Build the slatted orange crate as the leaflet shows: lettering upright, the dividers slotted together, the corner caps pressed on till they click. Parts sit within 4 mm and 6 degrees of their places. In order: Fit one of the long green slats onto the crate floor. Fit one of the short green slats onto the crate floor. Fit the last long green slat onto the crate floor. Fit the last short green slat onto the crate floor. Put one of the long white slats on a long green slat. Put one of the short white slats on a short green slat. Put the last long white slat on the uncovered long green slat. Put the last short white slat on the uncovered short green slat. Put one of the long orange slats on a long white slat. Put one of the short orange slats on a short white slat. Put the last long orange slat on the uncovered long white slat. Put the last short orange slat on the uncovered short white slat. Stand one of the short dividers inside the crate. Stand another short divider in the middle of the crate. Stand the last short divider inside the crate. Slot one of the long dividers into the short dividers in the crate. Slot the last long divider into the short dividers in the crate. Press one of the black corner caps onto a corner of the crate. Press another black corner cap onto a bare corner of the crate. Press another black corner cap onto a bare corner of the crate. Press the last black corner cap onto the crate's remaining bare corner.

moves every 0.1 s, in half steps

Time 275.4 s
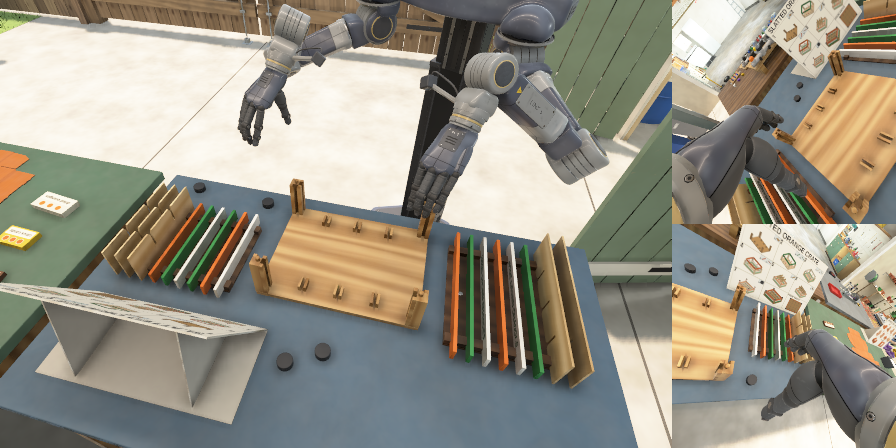C547 R462628447500600500438500421096t515488623i521606624m504606625r487607622l472604602e461620530 L549625390500600500562500578096t515512623i521394624m504394625r487393622l472396602e630618412

R501498502 L501498502
R501494502 L501492502
R501480502e499482498 L501480502e497482499
R501466502e500466500 L501466502e498468501
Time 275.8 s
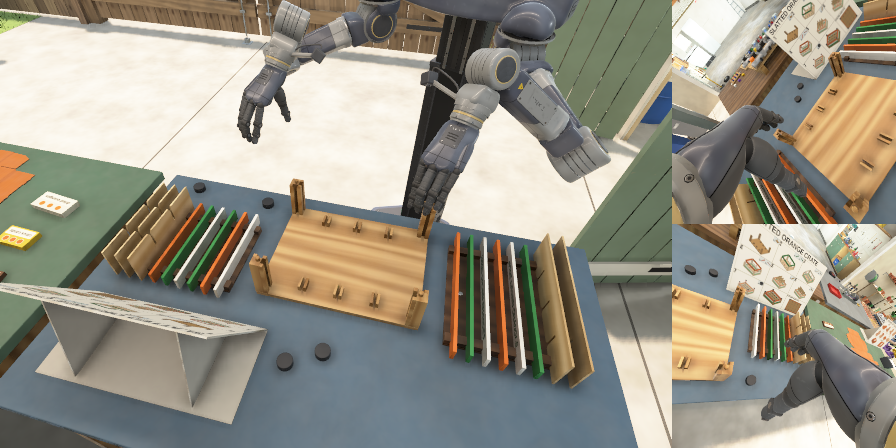C547 R462625447500600500438500421096t515488623i521606624m504606625r487607622l472604602e461619530 L549622390500600500562500578096t515512623i521394624m504394625r487393622l472396602e630616411

R502460504e501460502 L502460504e501460502
R502470504e501470502 L502470504e501470502
R501486502 L501486502
hold
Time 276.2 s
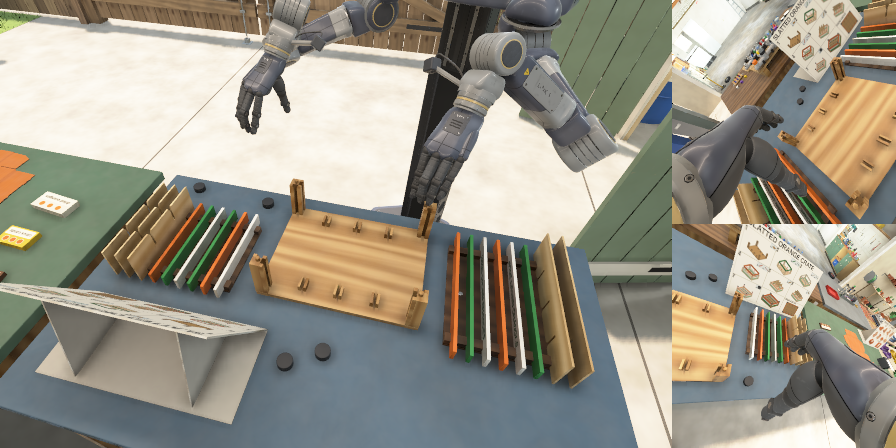C547 R462620447500600500438500421096t515488623i521606624m504606625r487607622l472604602e461612530 L549617390500600500562500578096t515512623i521394624m504394625r487393622l472396602e630610412

hold
hold
hold
hold
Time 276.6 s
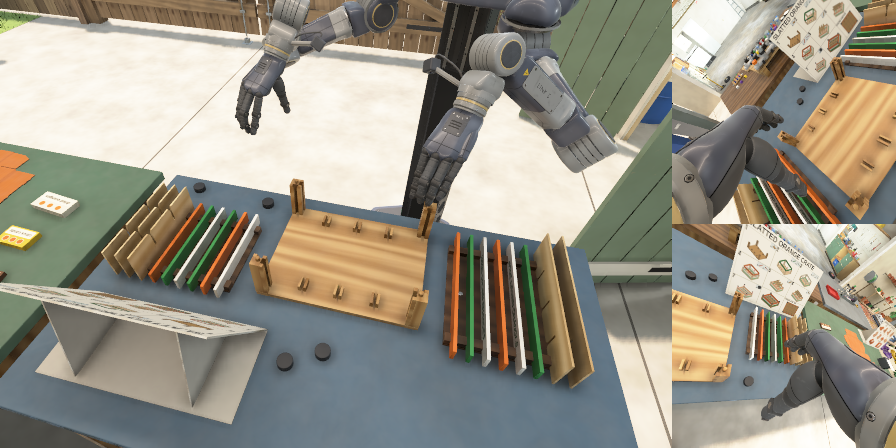C547 R462620447500600500438500421096t515488623i521606624m504606625r487607622l472604602e461612530 L549617390500600500562500578096t515512623i521394624m504394625r487393622l472396602e630610412

B504496505
B513489515
R496500502 B523482527
B532475537
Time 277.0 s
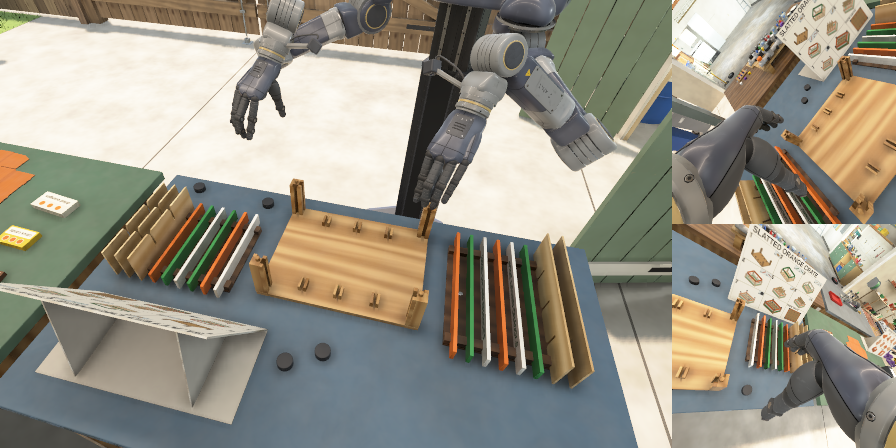C547 R459619438500600500443500418096t515488623i521606624m504606625r487607622l472604602e455612523 L549617386500600500557500582096t515512623i521394624m504394625r487393622l472396602e628610412

B539469544
B545465551
B548463555
B550462557
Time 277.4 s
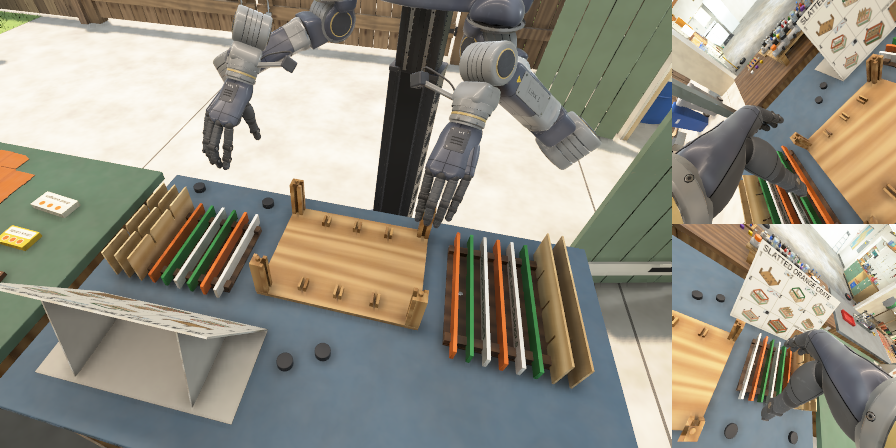C547 R450620412500600500457500410096t515488623i521606624m504606625r487607622l472604602e434612497 L547617375500600500544500590096t515512623i521394624m504394625r487393622l472396602e622610414

B549462556
B546464554
B541468548
B535473540
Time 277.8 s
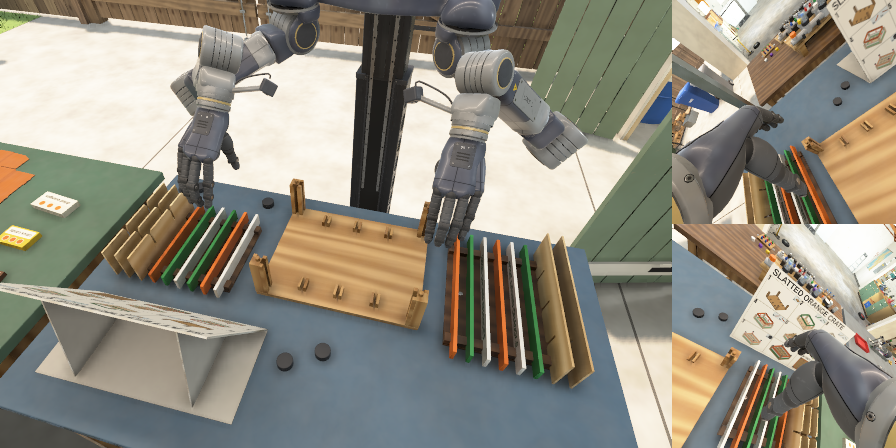C547 R445620386500600501471501404096t515488623i521606624m504606625r487607622l472604602e416612466 L547617364500600500529500596096t515512623i521394624m504394625r487393622l472396602e616610415

B527479531
B517486521
B507493510
hold
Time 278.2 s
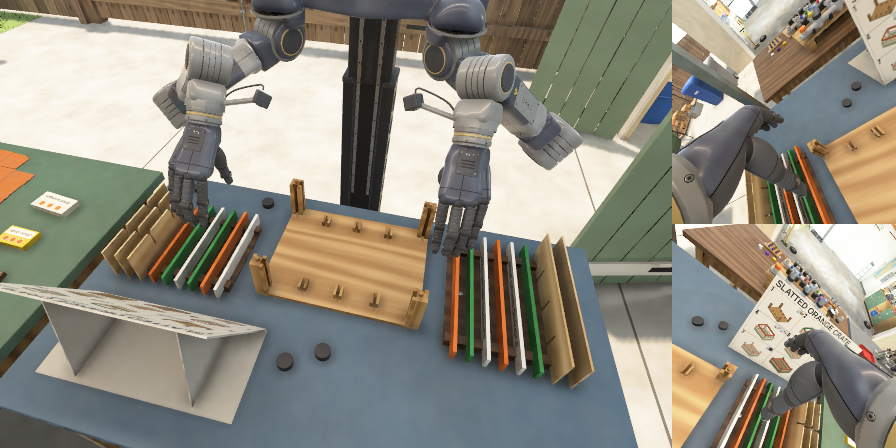C547 R445620377500600501476501403096t515488623i521606624m504606625r487607622l472604602e410612452 L548617361500600500524500597096t515512623i521394624m504394625r487393622l472396602e614610415

hold
hold
hold
hold
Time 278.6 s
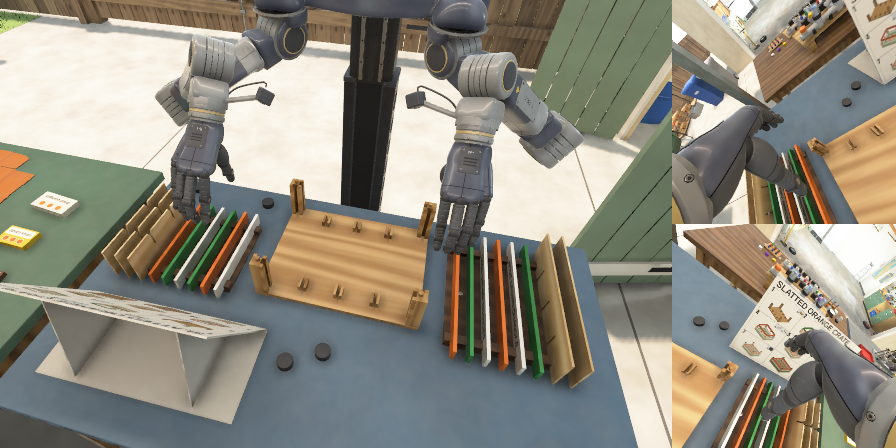C547 R446619377500600500476500403096t515488623i521606624m504606625r487607622l472604602e410612453 L549617361500600500524500597096t515512623i521394624m504394625r487393622l472396602e613610415

hold
hold
hold
hold
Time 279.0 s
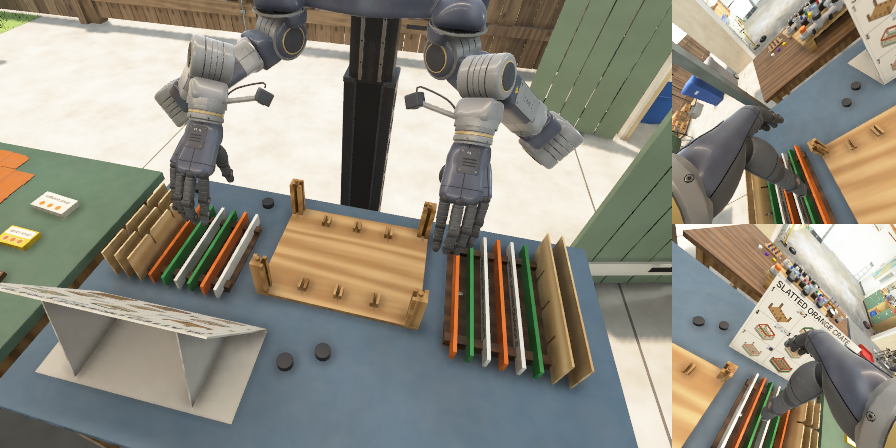C547 R446619377500600500476500403096t515488623i521606624m504606625r487607622l472604602e410612453 L549617361500600500524500597096t515512623i521394624m504394625r487393622l472396602e613610415

hold
hold
Li501500500r500516501l500505502
Li502500500m501500500r500544493l502529507
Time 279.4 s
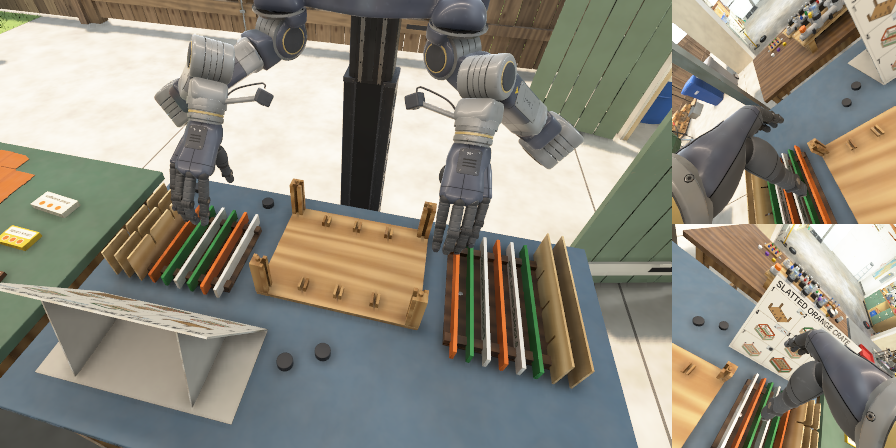C547 R446619377500600500476500403096t515488623i521606624m504606625r487607622l472604602e410612453 L549617361500600500524500597096t515512623i522394624m504394625r487402623l472399604e613610415

Lm502500500r502563465l506558492
Li502500500r503549448l507559464
Lr502521456l505535455
Lr501504479l501508465
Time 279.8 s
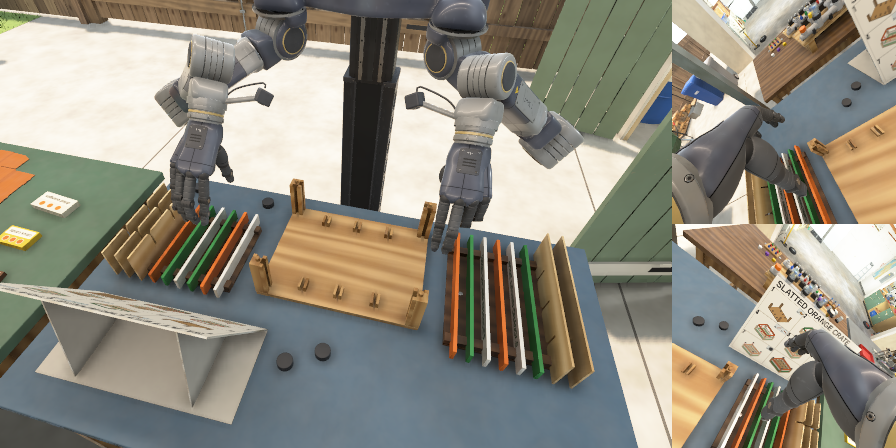C547 R446619377500600500476500403096t515488623i521606624m504606625r487607622l472604602e410612453 L549617361500600500524500597096t515512623i524395624m506394625r490460575l479462575e613610415

Lr500501496l500500488
Lr500500498l500500495
Lr500500496l501500497
Ri501500500m501500500r500484501l500495502 Lr500499496l501500498
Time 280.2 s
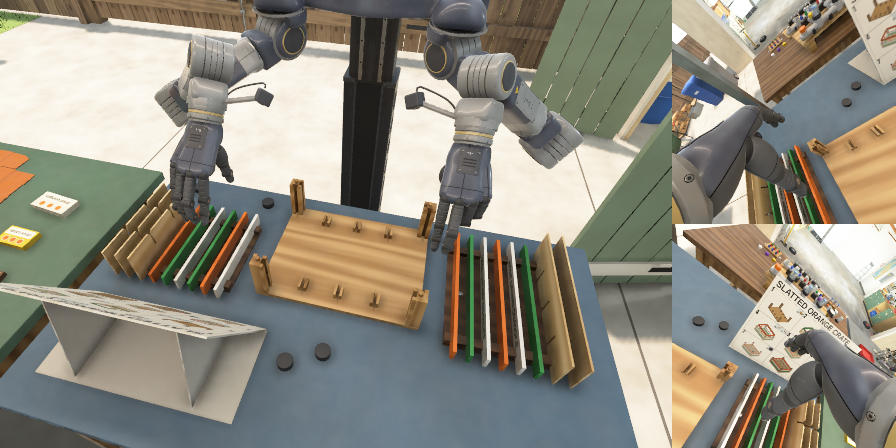C547 R446619377500600500476500403096t515488623i521606624m504606625r487606622l472604602e410612453 L549617361500600500524500597096t515512623i524395624m506394625r490460568l479461560e613610415

Ri502500500r500456492l502471507 Lr500500498l500500499
Rm502500500r502437465l506442492 Lr500500499
Ri502500500r503451448l507441464
Rr502477456l505465455
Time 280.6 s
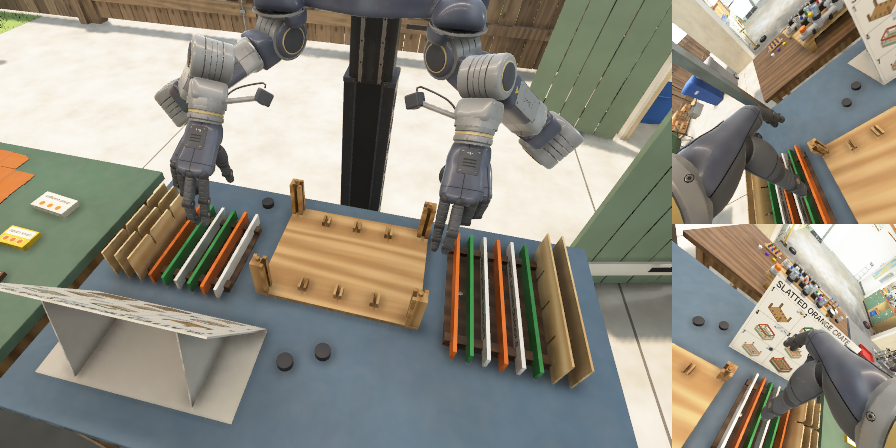C547 R446619377500600500476500403096t515488623i523605624m506606625r490540581l479540584e410612453 L549617361500600500524500597096t515512623i524395624m506394625r490460566l478461560e613610415

Rr501496479l501491465
Rr500500495l500500488
Rt500502501i500496501m500498500r500501496l501501494 Lt500498501i500504501m500502500
R497506506500490500500t500510501i500486501m500489500 L506506506500508500500t500489501i500514501m500511500
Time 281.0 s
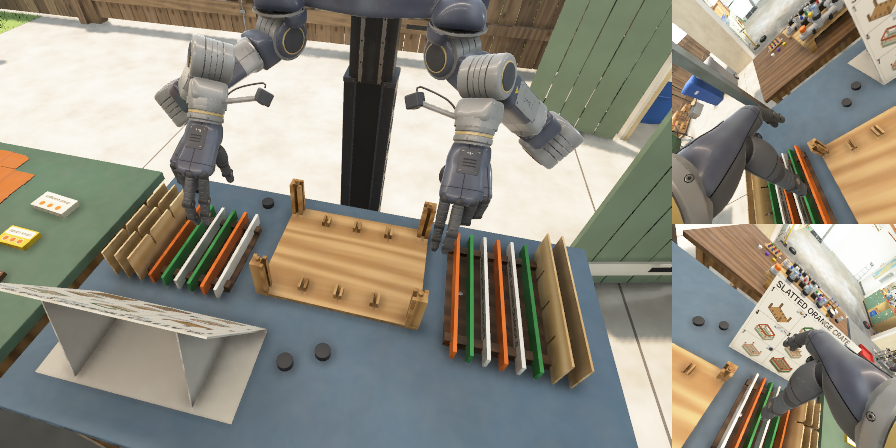C547 R446620377500600500477500403096t515489623i524603625m506605625r490540568l479539561e410612453 L549617361500600500525500597096t515511623i524397625m506395625r490460566l478461560e613610415

R495514512500480500500t500511501i500486501m500488500 L514514509498520501500t500489501i500514501m500512500
R494516514497476499500t500513501i500489500m500488500r500500499 L517518511498526501500t500487501i500511500m500512500
R492516515497474499500t500512500i500490500m500488500 L518518513498526501500t500488500i500510500m500512500
R491518514499472498500t500513500i500489500m500488500 L518520513499526503500t500487500i500511500m500512500
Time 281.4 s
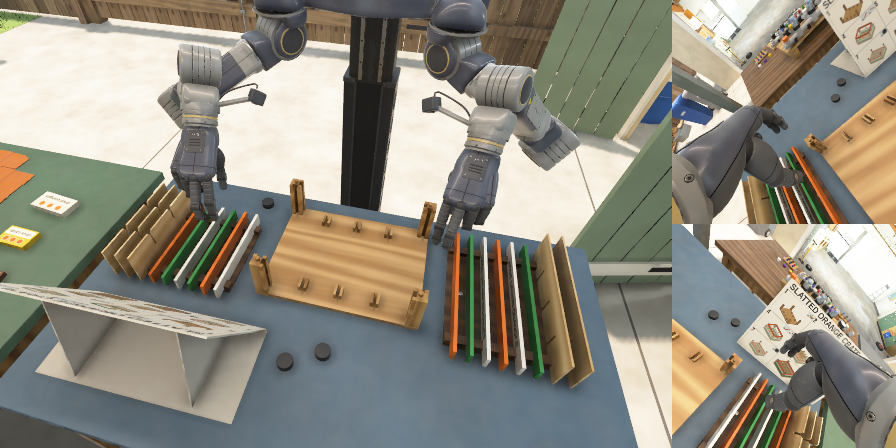C547 R444624380500600500496500400068t515505625i524586626m506589625r490540566l479539559e408617458 L552621363499600499542501591068t515495625i524414626m506411625r490460566l478461560e617615420

R490518512499472498500t500512500i500489500m500488500 L517520511501526502500t500488500i500511500m500512500
R491518514497474499500t500512500i500489500m500488500 L517520511500526500500t500489500i500511500m500512500
R493518513497474499500t500510500i500488500m500488500 L517518511498526501500t500490500i500512500m500512500
R493516513500474500500t500509500i500487500m500488500 L520520512498526501500t500491500i500513500m500512500
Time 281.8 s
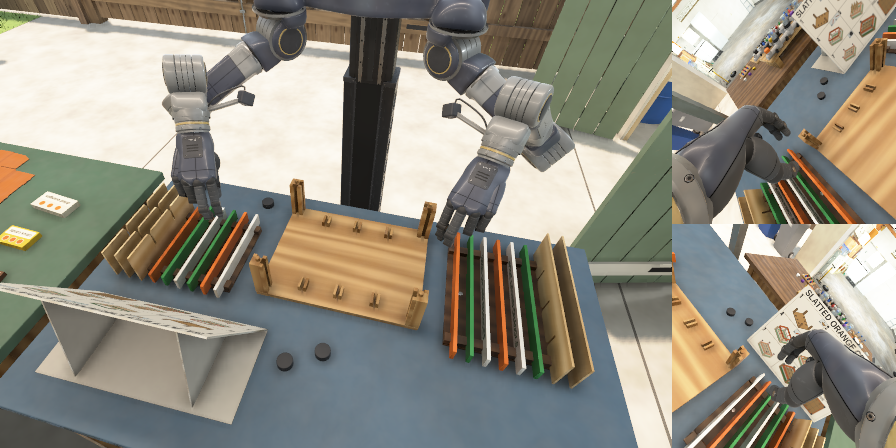C547 R443628382501600499517498401039t515518625i524572626m506574625r490540566l479539559e408622464 L556626365498600499560502580040t515482625i524428626m506426625r490460566l478461560e619621426

R491518514500474500500t500509500i500487500m500488500 L517520511500526500500t500491500i500513500m500512500
R491518514499474498500t500510500i500493500m500489500e496512522 L517520511500526500500t500490500i500507500m500511500e509512520
R491518514499474498500t500510500i500496500m500495500e495510521 L517518511499526503500t500490500i500505500m500505500e509510520
R491518514497474499500t500502499i500497499m500498499 L517518511499526503500t500498499i500503499m500502499
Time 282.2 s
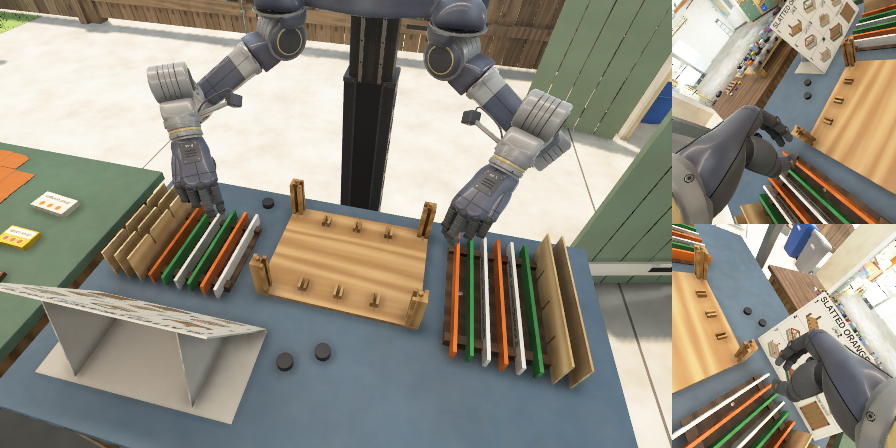C547 R441631384502600499534498406019t515528625i524563626m506563626r490540566l479539559e407625469 L560630367497600499573502569019t515472625i524438626m506437626r490460566l478461560e621625432

R493518513497474499500t501511497i499493498m500494498r500500498l500500499 L519520510500526500500t501489497i499507498m500506498r500500498l501499498
R491518514500474500500t500501500i500499500m500499500r500500499l500499500 L518520513500526500500t500499500i500501500m501500500r500500499l501500500
R491518514500472500500t500509498i499497499m500496499r500500499l500500499 L518520513500526500500t500491498i499503499m500504499r500500499l501500499
R491518514500474500500t499497501i500503501m500502501r500500501l500500501 L517518511498526501500t501486496i499506498m500506498r500500497l500500498
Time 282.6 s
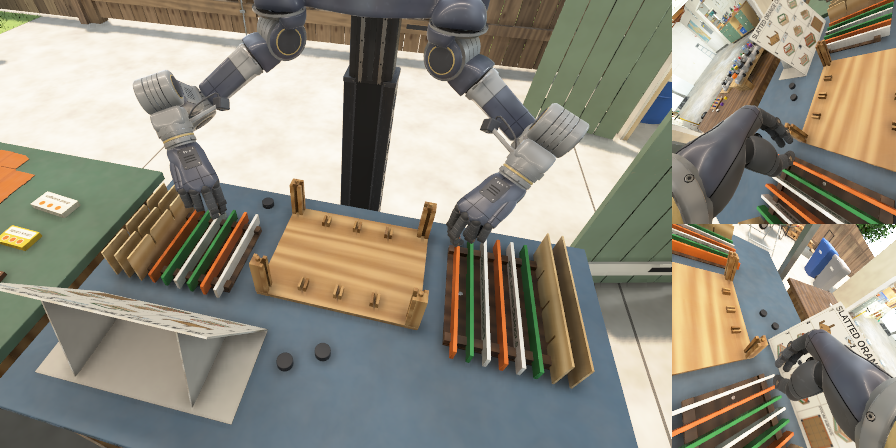C547 R439636387503600498555497416009t515535623i523558625m506560624r490540565l479539559e407627471 L564635369497600499586503550008t516464623i523442625m506440624r490460565l479461559e622627435

R492518515499474498500t499499501 L517518511499526503500t499501501i500497501m500499501r500500501l500500501
R494518514499474498500 L519520510500526500500t499506502i501495501
R493518513498474501500t500499501 L519520510500526500500r500500502l500500502
R491518514498474501500 L517520511500526500500
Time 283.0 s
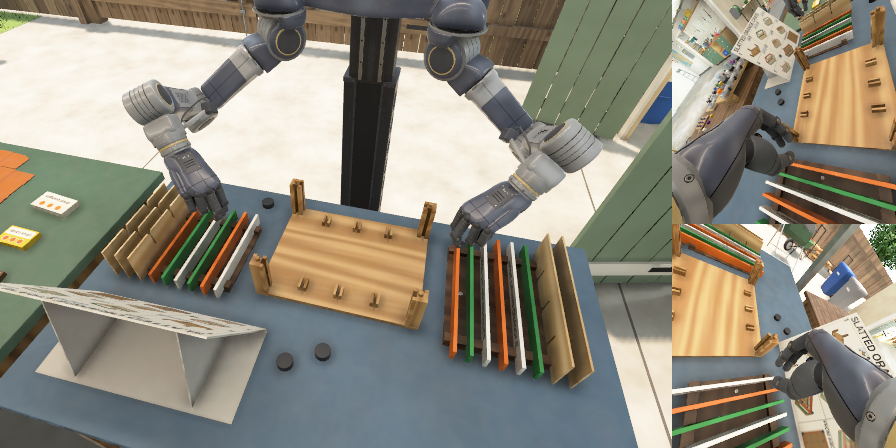C547 R438640390503600498570496429013t515533625i523561626m506561625r490540566l479539560e408629473 L568639371496600500595504532013t515467624i524439625m506439625r490460566l479461560e622629436

R491518514499472498500 L517520511498526501500
R493520513499472498500 L518520513498526501500
R493524513500474500500 L517522511501526502500
R491528514500474500500e498498501 L517528511500526500500e502496499
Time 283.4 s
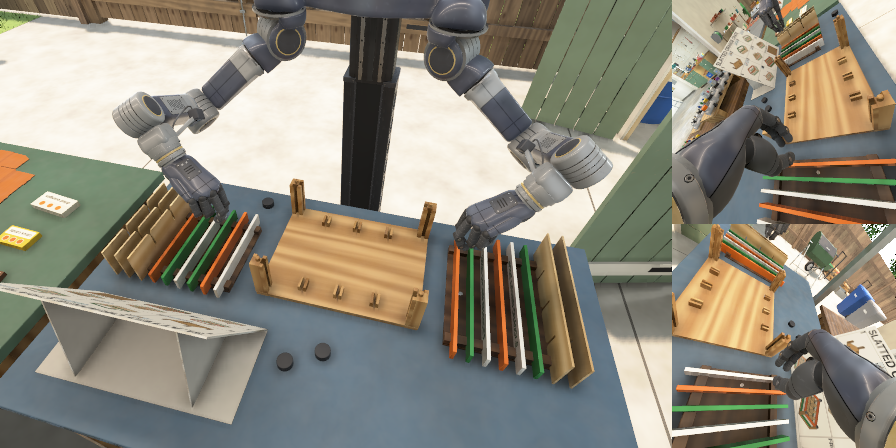C547 R436646392505600498583495445013t515533625i523561626m506561625r490540566l479539560e408630473 L572645373495600500599505512014t515467624i524439625m506439626r490460566l479461560e621630437

R493532513499474498500 L517532511500526500500
R491536514497474499500 L519534510498526501500
R493544513498474501500 L517540511498526501500
R491552514500474500500 L517546511500526500500
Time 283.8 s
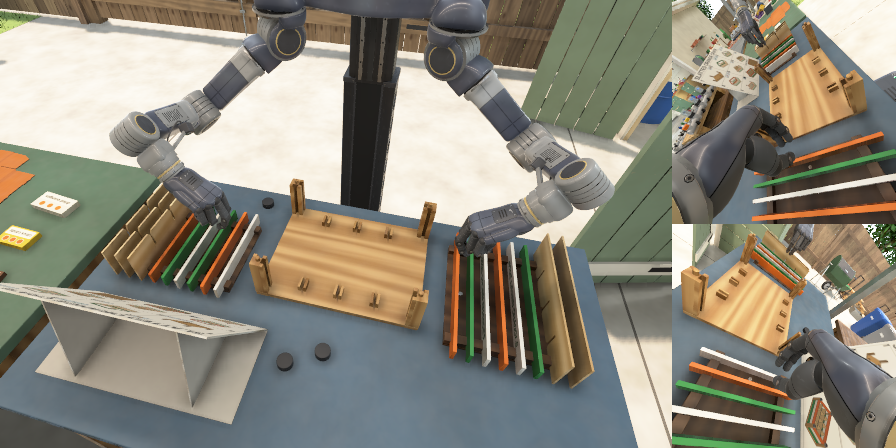C547 R434655395505600498593494463013t515533625i523561626m506561625r490540566l479539560e409631474 L576653375494600500600506492014t515467624i524439625m506439626r490460566l479461560e621631438

R491558514499474498500 L517554511500526500500
R484560513498480496500 L520560508500522504500
R474558514498486492500 L523562506502518508500
R465550514496492488500 L524556503501510511500e496506502
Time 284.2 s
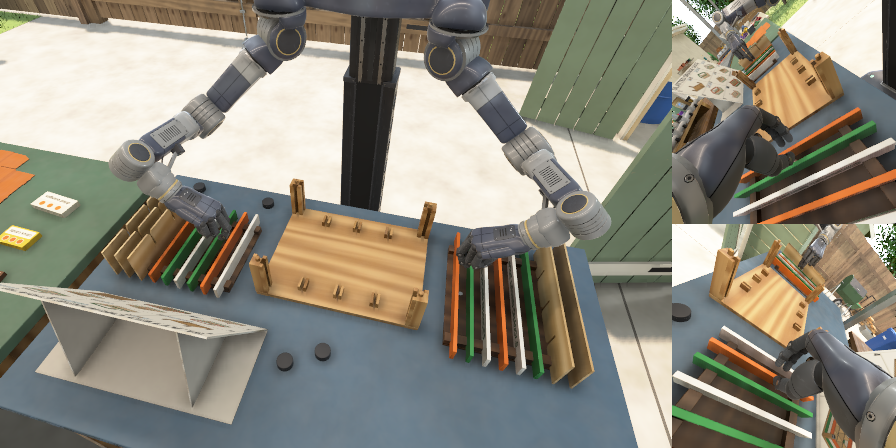C547 R430668398511599498597489476013t515533625i523561626m506561625r490540566l479539560e411635474 L581667377490599503597511477014t515467624i524439625m506439626r490460566l479461560e619634439

R463538511496498488500 L524546498502504512500
R474522507498500492500 L517528498
R491508505 L504510500499500503500
L501500502
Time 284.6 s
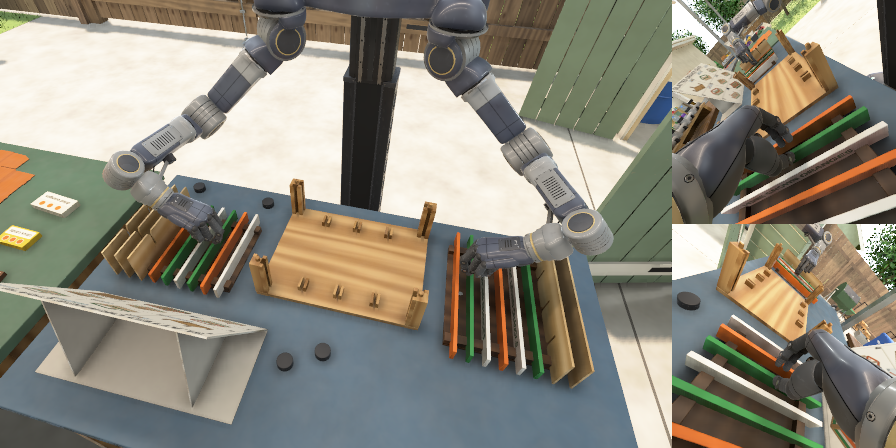C547 R426672399516599496596484477013t515533625i523561626m506561625r490540566l479539560e412636475 L583672376485599503596516476014t515467624i524439625m506439626r490460566l479461560e619634439

R501498502 L501498502500500500500
hold
L499498503
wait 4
R499498503 L501498502
hold
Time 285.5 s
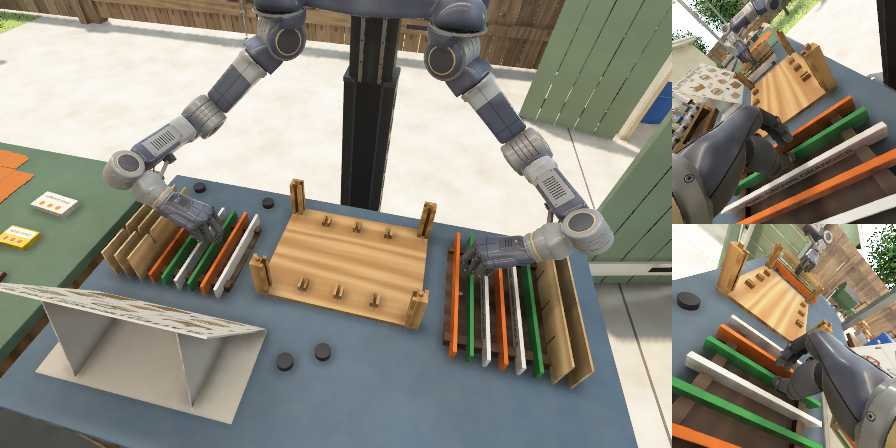C547 R426672399515599496596484477013t515533625i523561626m506561625r490540566l479539560e412636475 L583672376485599504596516476014t515467624i524439625m506439626r490460566l479461560e619634439

hold
hold
R499498498 L499498498 B498500500
R498498492 L498498492 B495500500
R497498486e494486485 L495498487 B492500500
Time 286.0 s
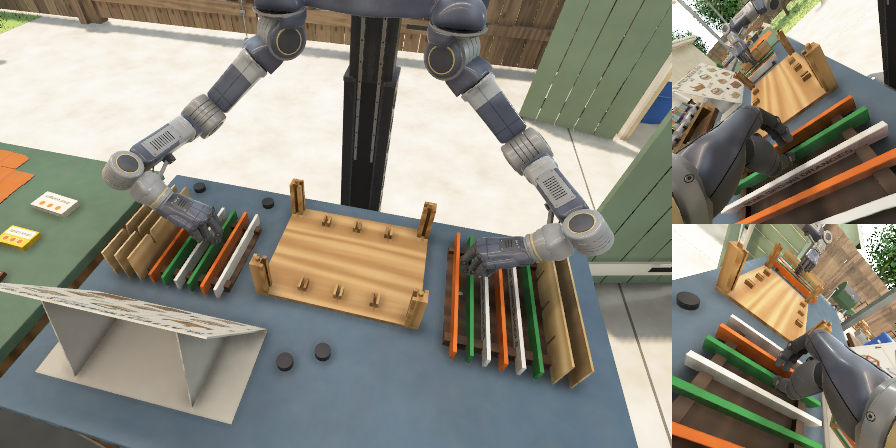C547 R426672398516599497596484477013t515533625i523561626m506561625r490540566l479539560e412635475 L583672376485599504596516476014t515467624i524439625m506439626r490460566l479461560e619634439

R497498486e494484480 L494498485 B490500500
R495498487 L497498486 B490500500
R499498489 L497498490 B493500500
R499500494 L497498495
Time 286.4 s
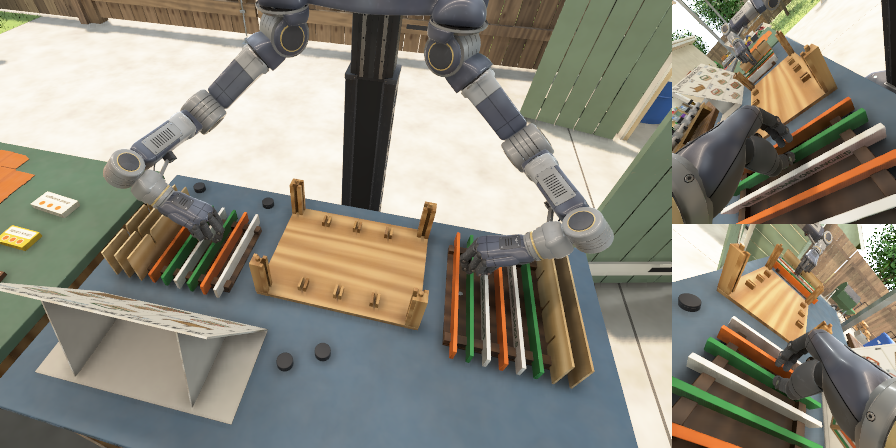C547 R426672399515599496596484477013t515533625i523561626m506561625r490540566l479539560e412632476 L583672377485599504596516476014t515467624i524439625m506439626r490460566l479461560e619633439

hold
hold
hold
hold
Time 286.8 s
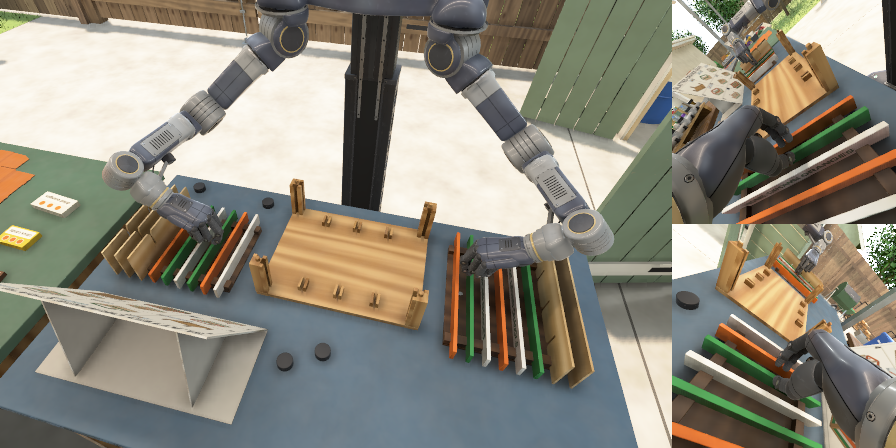C547 R426672398515599497596484477013t515533625i523561626m506561625r490540566l479539560e412632475 L583672376485599504596516476014t515467624i524439625m506439626r490460566l479461560e619632439

hold
hold
hold
L498510501
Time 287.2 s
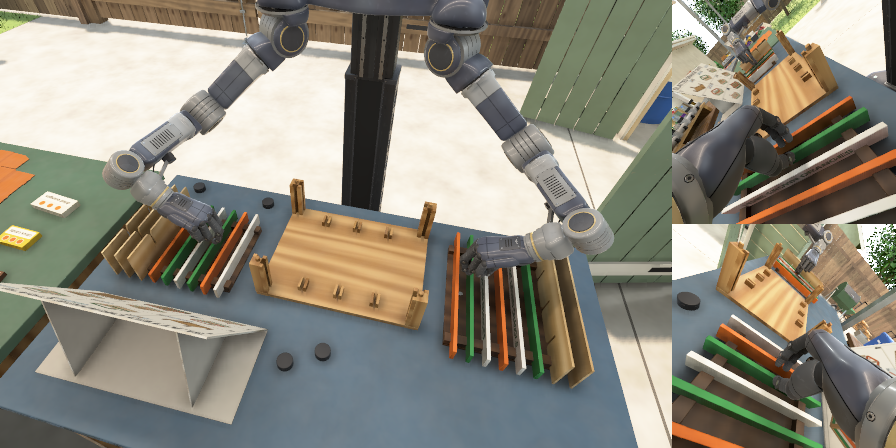C547 R426672399515599496596484477013t515533625i523561626m506561625r490540566l479539560e412632475 L583672376485599504596516476014t515467624i524439625m506439626r490460566l479461560e619632439

L496522502
L497524504
L499522503
L500520500
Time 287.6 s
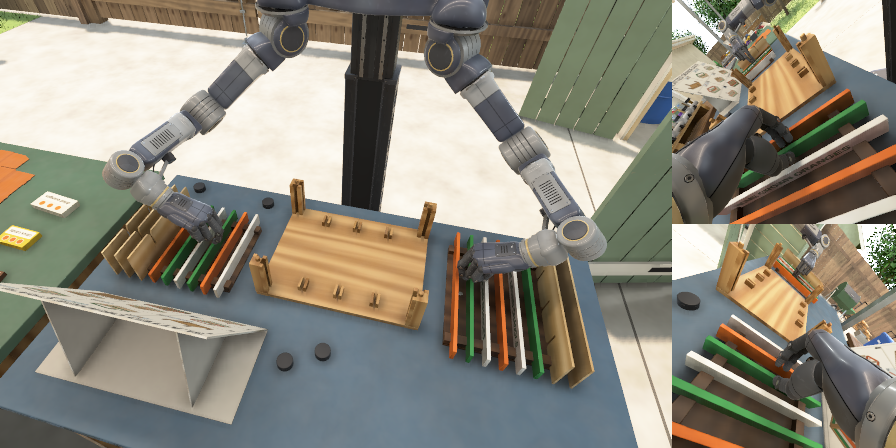C547 R426672399515599496596484477013t515533625i523561626m506561625r490540566l479539560e412632475 L583677376485599504596516476014t515467624i524439625m506439626r490460566l479461560e618634440

L500518500t500496500i500503500m500505500
L499516503t500495500i500504500
L499512503i500504500m500506499
Lt500496500i500504500m500506499
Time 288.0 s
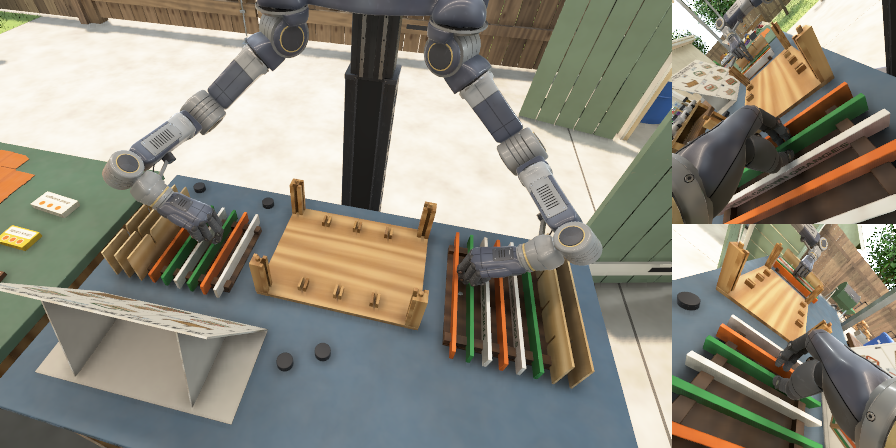C547 R426672399515599496596484477013t515533625i523561626m506561625r490540566l479539560e412632475 L583680376485599504596516476006t515463624i524442625m506443626r490460566l479461560e617635439

Lt500501500i500505500m500501499
Li500505500
Lt501494498i499501499m500503498
Lt502486496i498504498m499507498r500500498l500499498
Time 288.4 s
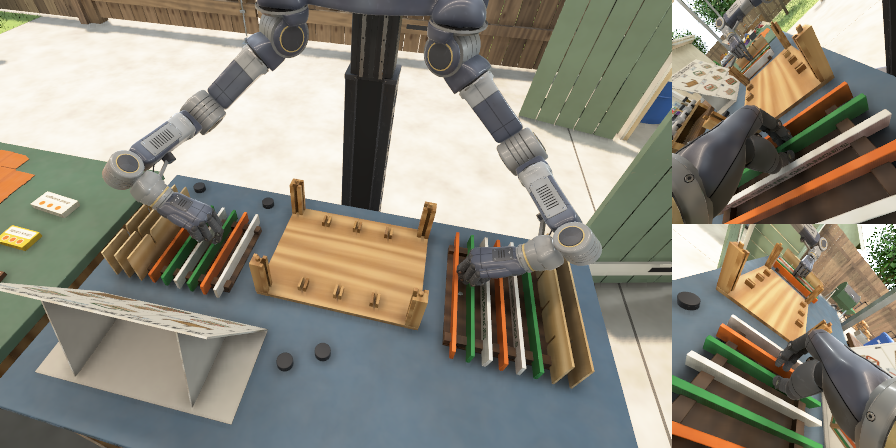C547 R426672399515599496596484477013t515533625i523561626m506561625r490540566l479539560e412632475 L583680376485599504596516476005t515464624i524444626m507444625r490460566l479461560e617635439

L501498502t502479492i498507496m499510496r500500497l501500497
L501484502t502480492i498509496l501499497
L501468502m499511495r500500497l501499497
L499450503r500500497
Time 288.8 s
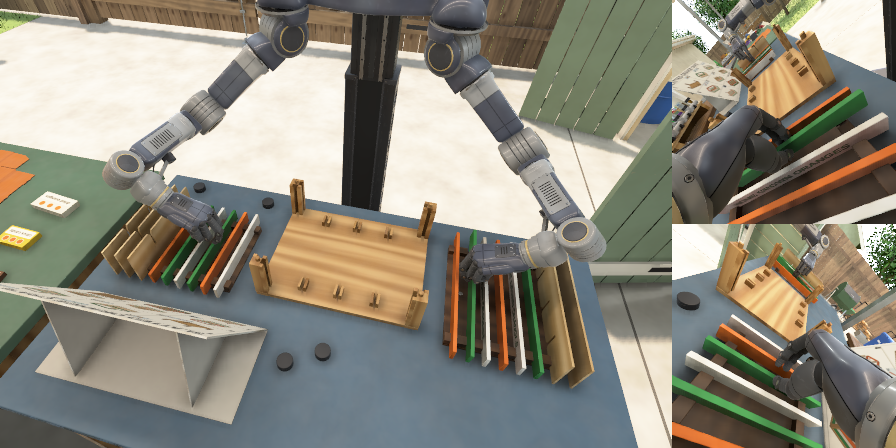C547 R426672398515599496596484477013t515533625i523561626m506561625r490540566l479539560e412632475 L583676376485599504596516476003t515462624i523444625m506444626r490460562l479460556e617634439

L499436503l500500498e514478492
L499420503r500500497l500500498
L497408504
L493400504t502481493m500510495r500499497l500499498e527452488
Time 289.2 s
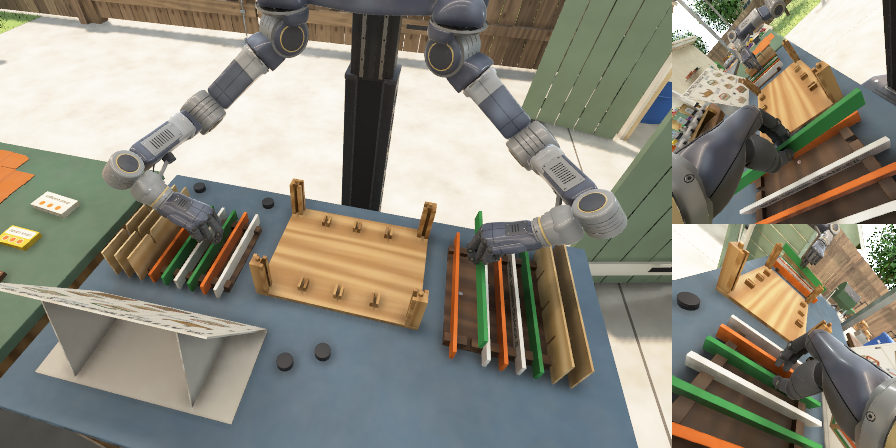C547 R426672399515599496596484477013t515533625i523561626m506561625r490540566l479539560e412632475 L582658376485599503596515476003t515462624i523444625m505445625r490460559l479460553e620630438

L486402508500496500500e539436493
L472422520503484501500e532464513
L454446533503474501500r500499498l500499498e519502531
L445472541502466499500e508526541
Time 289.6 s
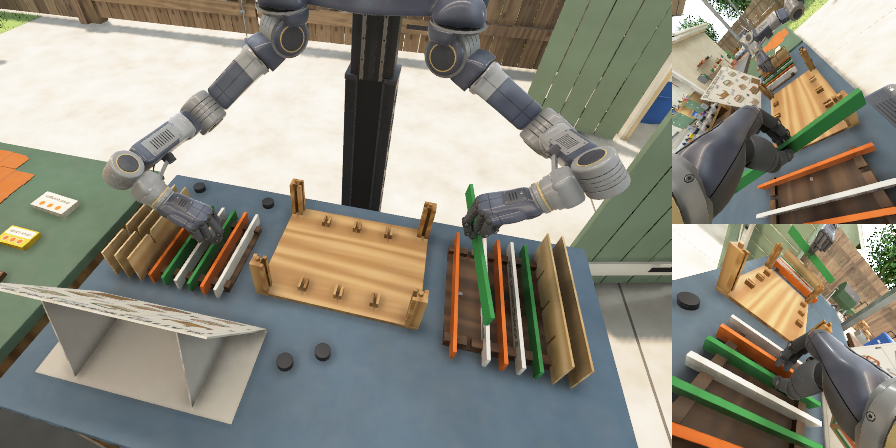C547 R426672399515599496596484477013t515533625i523561626m506561625r490540566l479539560e412632475 L576644380485599503598515487003t515462624i523444625m506445625r490459557l478459552e627622441

L444490543502464499500e502536546
L444500543501464502500r499498499e499538546
L443500542501464502500
L443498542502464499500
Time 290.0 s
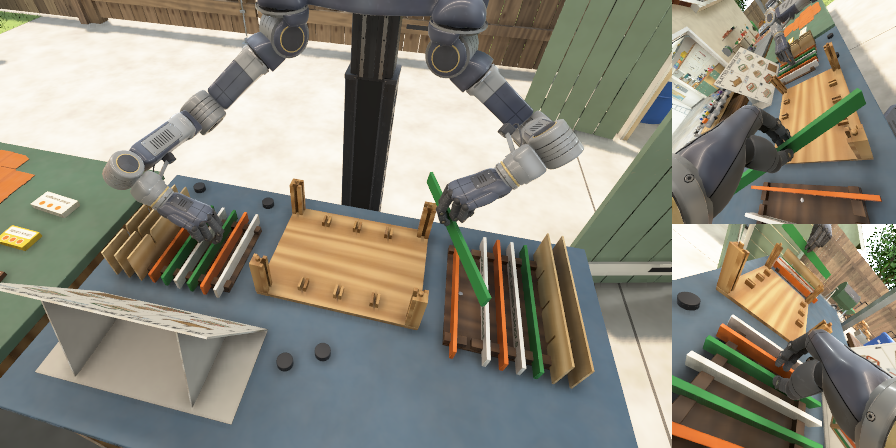C547 R426672399515599496596484477013t515533625i523561626m506561625r490540566l479539560e412632475 L562643390485599499597515518003t515462624i523444625m506445625r490457556l478458551e628630451

L443498542502464499500
L443500542503462501500
L442500544503462501500
L442498544502464499500e490516515
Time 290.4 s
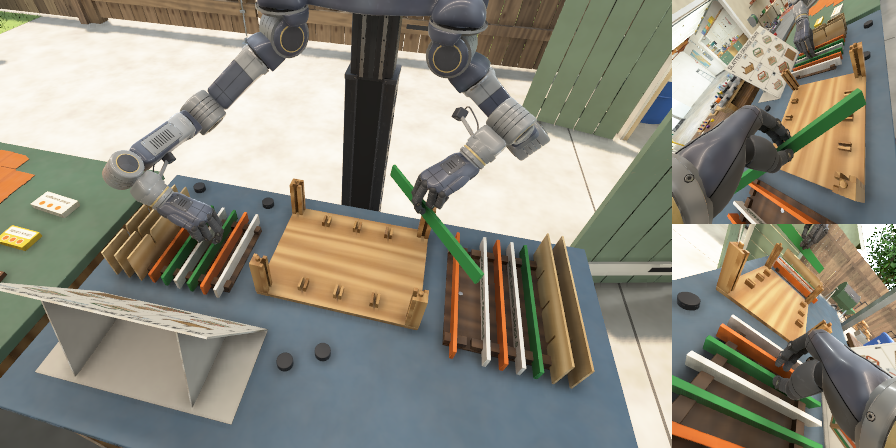C547 R426672399515599496596484477013t515533625i523561626m506561625r490540566l479539560e412632475 L550643399486599497588514545003t515462624i523444625m506445625r490457556l478458551e625637457

L443498542502464499500e490512503
L443498542502464499500e485514490
L443498542503464501500e480514475
L443498542503464501500
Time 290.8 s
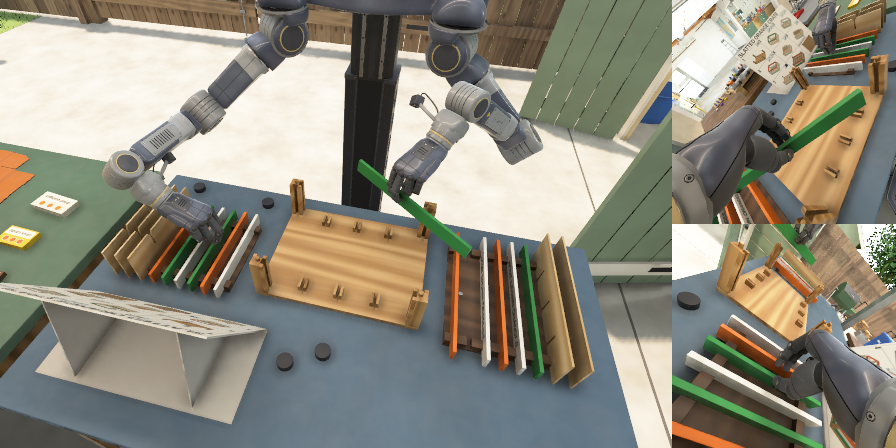C547 R426672399515599496596484477013t515533625i523561626m506561625r490540566l479539560e412632475 L537643408488599495573512567003t515462624i523444625m506445625r490457556l478458551e622639456

L444500543502464499500
L443500542502464499500
L442498540500462500500
L445498541502462499500e403494391
